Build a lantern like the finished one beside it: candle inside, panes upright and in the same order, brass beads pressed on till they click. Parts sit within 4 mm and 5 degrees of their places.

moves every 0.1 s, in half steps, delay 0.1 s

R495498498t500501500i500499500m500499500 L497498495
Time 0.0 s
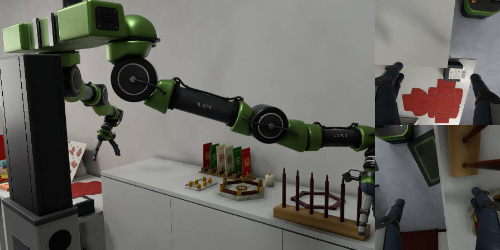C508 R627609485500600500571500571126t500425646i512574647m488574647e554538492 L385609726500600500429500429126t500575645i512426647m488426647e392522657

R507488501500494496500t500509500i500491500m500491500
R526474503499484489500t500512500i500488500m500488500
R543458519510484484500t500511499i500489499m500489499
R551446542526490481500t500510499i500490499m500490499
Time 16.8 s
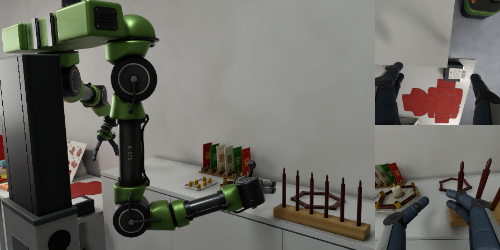C508 R568601547565514574575501434032t500475645i512524647m488524647e459599487 L385609726500600500429500429126t500575645i512426647m488426647e393523657

R536504460518512482500
hold
hold
hold
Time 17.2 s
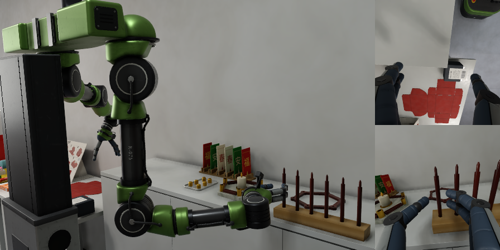C508 R574601541570500571571500430032t500475645i512524647m488524647e461599487 L385609726500600500429500429126t500575645i512426647m488426647e393523657

hold
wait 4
R500500500
hold
hold
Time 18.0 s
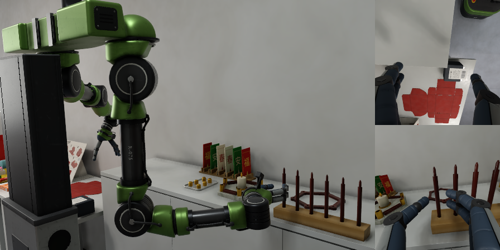C508 R574601541571500571571500429032t500475645i512524647m488524647e461599487 L385609726500600500429500429126t500575645i512426647m488426647e393523657

hold
R512500510501500497500
R523500524
R530500534
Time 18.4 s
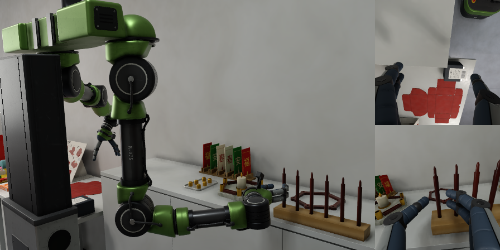C508 R575602543571499571571500429032t500475645i512524647m488524647e462599487 L385609726500600500429500429126t500575645i512426647m488426647e393523657

R533500535
R530500530
R525498524
R515498513
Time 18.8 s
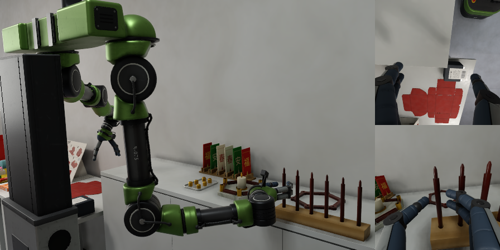C508 R580602548571499571571500429032t500475645i512524647m488524647e468599487 L385609726500600500429500429126t500575645i512426647m488426647e393523657

R507498505
hold
hold
hold
Rt500504500i500495500m500495500
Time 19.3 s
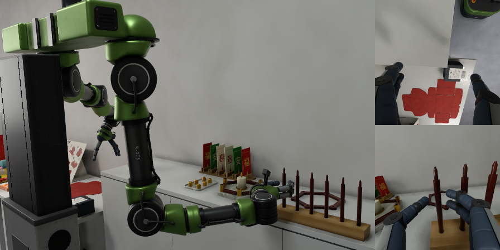C508 R581601549571499571571500429032t500475645i512524647m488524647e469599487 L385609726500600500429500429126t500575645i512426647m488426647e393523657

hold
Rt500505500i500495500m500494500
Rt500504500i500495500m500494500
Rt500504500i500495500m500494500
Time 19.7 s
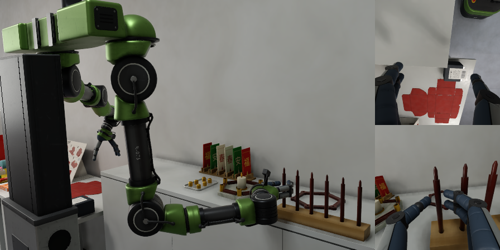C508 R581602549571499571571500429021t500480645i512519647m488518647e469599487 L385609726500600500429500429126t500575645i512426647m488426647e393523657

Rt500504500i500495500m500494500
Rt500504500i500494500m500494500
Rt500504500i500494500m500494500
Rt500504500i500494500m500494500
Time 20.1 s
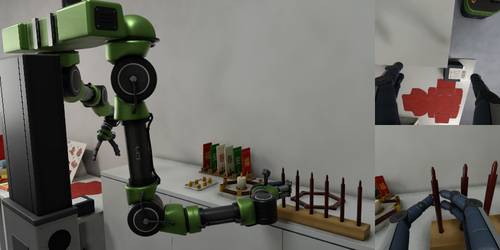C508 R581601549571499571571500429010t500485645i512512647m488512647e469599487 L385609726500600500429500429126t500575645i512426647m488426647e393523657

Rt500499500i500494499m500499499
Rt500503499i500497499m500496498
Rt500510496i500494497m500491496
Rt500517492i500490495m500488495
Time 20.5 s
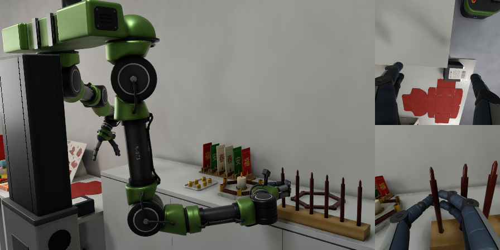C508 R581601549571499571571500429008t500485646i512509647m488510647e469599487 L385609726500600500429500429126t500575645i512426647m488426647e393523657

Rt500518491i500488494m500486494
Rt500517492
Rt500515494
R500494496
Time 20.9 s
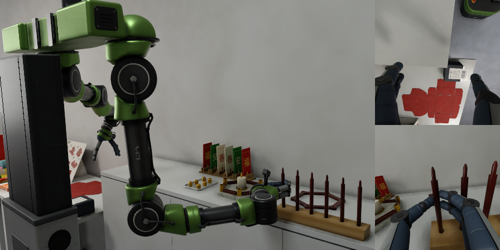C508 R581601549571499571571500429006t500487644i512510646m488510647e469599487 L385609726500600500429500429126t500575645i512426647m488426647e393523657

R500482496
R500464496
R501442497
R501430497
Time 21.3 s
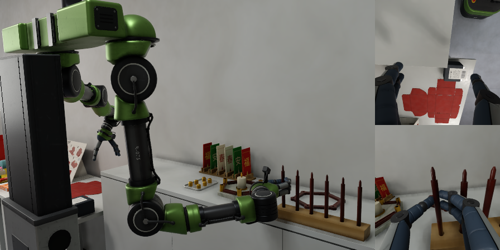C508 R581598549571499571571500429000t500491643i512506645m488506645e469599487 L385609726500600500429500429126t500575645i512426647m488426647e393523657

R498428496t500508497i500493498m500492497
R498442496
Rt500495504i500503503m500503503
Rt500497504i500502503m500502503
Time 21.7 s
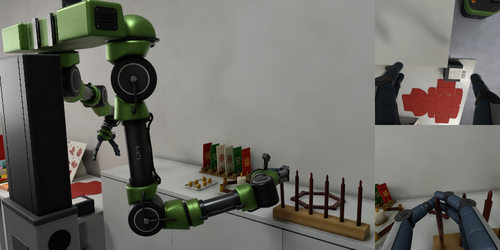C508 R581588549571499571571500429000t500495642i512502644m488502644e469599487 L385609726500600500429500429126t500575645i512426647m488426647e393523657

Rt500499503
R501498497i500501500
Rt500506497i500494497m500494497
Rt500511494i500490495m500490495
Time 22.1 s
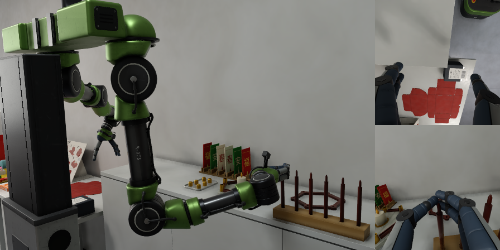C508 R581587549571499571571500429000t500493646i512505646m488504647e469599487 L385609726500600500429500429126t500575645i512426647m488426647e393523657

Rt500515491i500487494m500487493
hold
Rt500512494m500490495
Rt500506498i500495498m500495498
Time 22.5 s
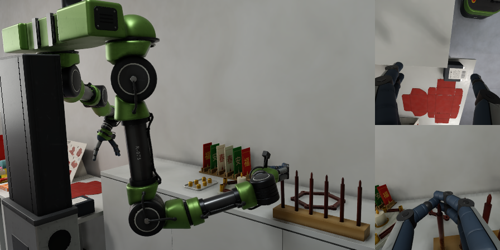C508 R581587549571499571571500429000t500497643i512501645m488501645e469599487 L385609726500600500429500429126t500575645i512426647m488426647e393523657

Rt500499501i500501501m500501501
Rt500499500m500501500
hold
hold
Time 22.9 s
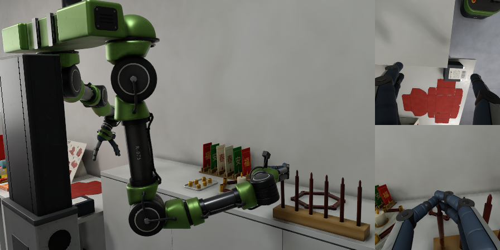C508 R581587549571499571571500429000t500494644i512503646m488503646e469599487 L385609726500600500429500429126t500575645i512426647m488426647e393523657

hold
hold
Rt500495501i500506501m500506501
Rt500486501i500516501m500515501
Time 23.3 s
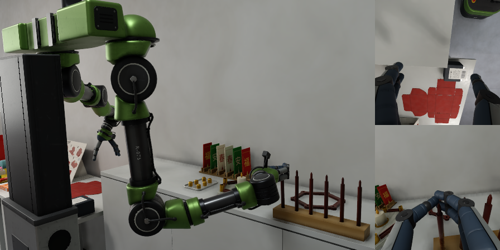C508 R581587549571499571571500429000t500493644i512504646m488504646e469599487 L385609726500600500429500429126t500575645i512426647m488426647e393523657

Rt500481502i500520501m500520501
Rt500486501i500516500
hold
hold
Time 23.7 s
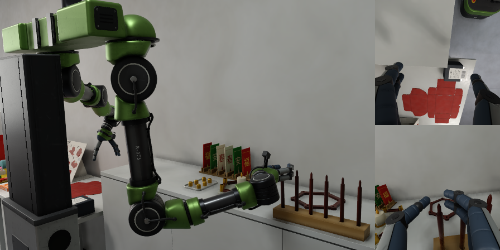C508 R581587549571499571571500429030t500476646i512523647m488523647e469599487 L385609726500600500429500429126t500575645i512426647m488426647e393523657

Ri500501500
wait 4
R500502496
R497516495502500499500
R496530491504500498500
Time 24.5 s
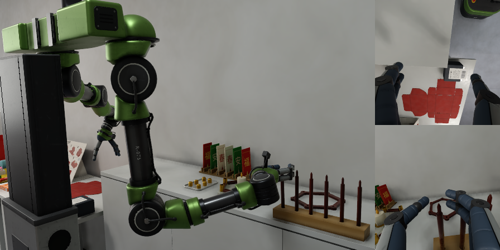C508 R581587549571499571571500429032t500475646i512524647m488524647e469599487 L385609726500600500429500429126t500575645i512426647m488426647e393523657

R495542489
R494544487505500497500
R494546487
R492546488505500496500
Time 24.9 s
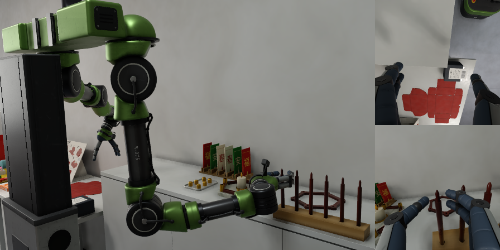C508 R580594548571496571571501429032t500475646i512524647m488524647e468599487 L385609726500600500429500429126t500575645i512426647m488426647e393523657

R493546490
R493542490504500498500
R497528493
hold
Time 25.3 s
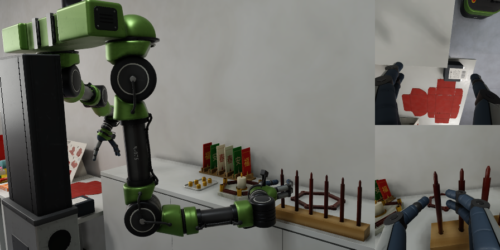C508 R579600547570494571571501429032t500475646i512524647m488524647e467599487 L385609726500600500429500429126t500575645i512426647m488426647e393523657

hold
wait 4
Rt500506500i500494500m500494500
hold
Rt500506500i500494500m500494500
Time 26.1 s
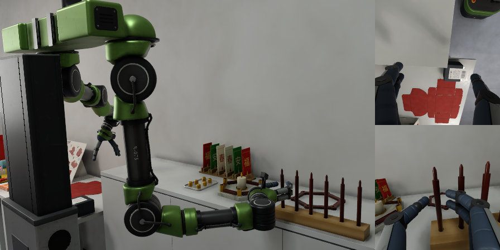C508 R579602547570494571571501429029t500476646i512523647m488523647e467599487 L385609726500600500429500429126t500575645i512426647m488426647e393523657

Rt500506500i500494500m500494500
Rt500506500i500494500m500494500
Rt500506500i500494500m500494500
Rt500506500i500494500m500494500
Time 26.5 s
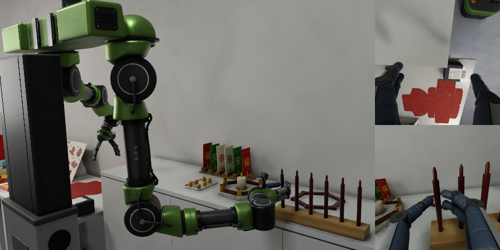C508 R579601547570494571571501429012t500485646i512514647m488514647e467599487 L385609726500600500429500429126t500575645i512426647m488426647e393523657

Rt500501500i500494500m500494500
Rt500505498i500496498m500496498
Rt500512494i500492496m500492496
Rt500518491i500489494m500488494
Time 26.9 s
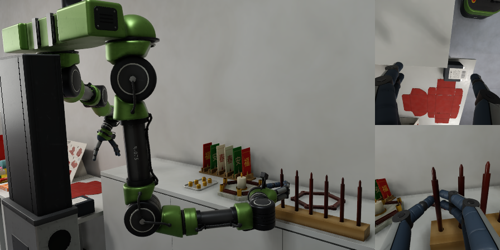C508 R579602547570494571571501429008t500486646i512511647m488512647e467599487 L385609726500600500429500429126t500575645i512426647m488426647e393523657

Rt500518491i500488494m500487494
Rt500517492i500487494
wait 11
R499500494
hold
hold
hold
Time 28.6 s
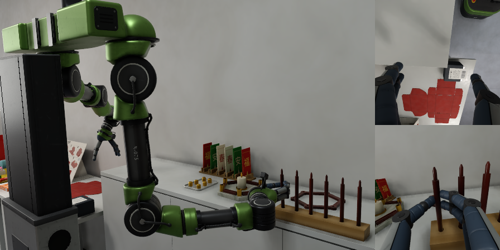C508 R579601547570494571571501429006t500488645i512511646m488511647e467599487 L385609726500600500429500429126t500575645i512426647m488426647e393523657

R501492497498500501500
R502482499496500502500
R504470503495500503500
R504462505493500503500
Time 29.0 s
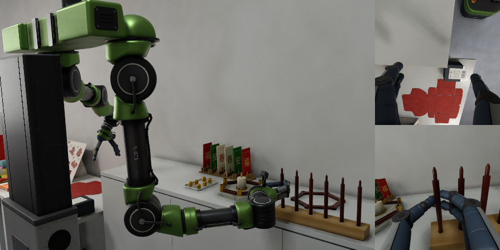C508 R579600547571495571571500429006t500488645i512511646m488511647e467599487 L385609726500600500429500429126t500575645i512426647m488426647e393523657

R504450505
R504444503495500503500
R502442499
R501446497
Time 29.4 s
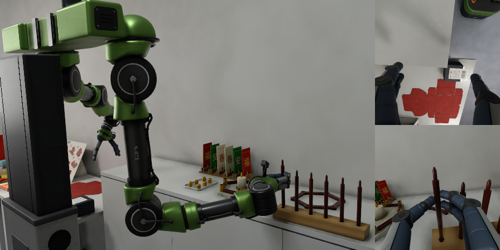C508 R580593548571499571571499429006t500488645i512511646m488511647e467599487 L385609726500600500429500429126t500575645i512426647m488426647e393523657

R501460497
hold
Rt500516493m500486494
hold
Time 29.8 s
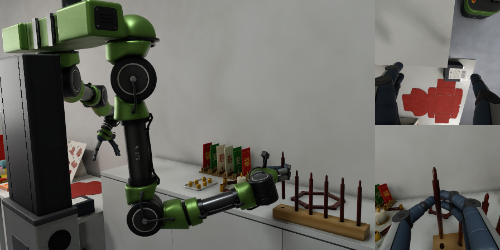C508 R580586548571500571571499429006t500488645i512511646m488511647e468599487 L385609726500600500429500429126t500575645i512426647m488426647e393523657

hold
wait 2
R488496517502494504500
R478490542503488505500
R471482578503478505500
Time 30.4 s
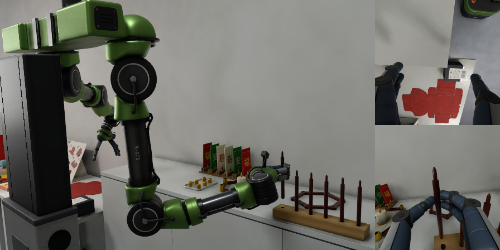C508 R579586551569500573573500431006t500488645i512511646m488511647e469599487 L385609726500600500429500429126t500575645i512426647m488426647e393523657

R471478605500470504500
R479476626499466503500
R487474638498464501500
R494474643498468501500
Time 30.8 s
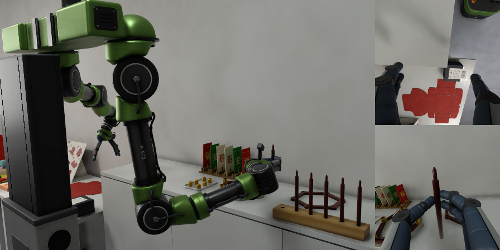C508 R575583570555501583583502445006t500488645i512511646m488511647e477598490 L385609726500600500429500429126t500575645i512426647m488426647e393523657

R497472646499470498500
R500474647499476498500
R502476646501478497500
R502480646504480498500
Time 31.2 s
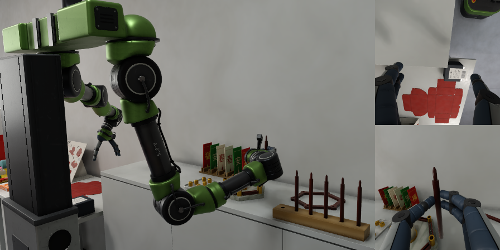C508 R575579595542501591591501458006t500488645i512511646m488511647e491595499 L385609726500600500429500429126t500575645i512426647m488426647e393523657

R504486640504482500500
R505498624503488501500
R504510600498492501500
R502524564496498500500
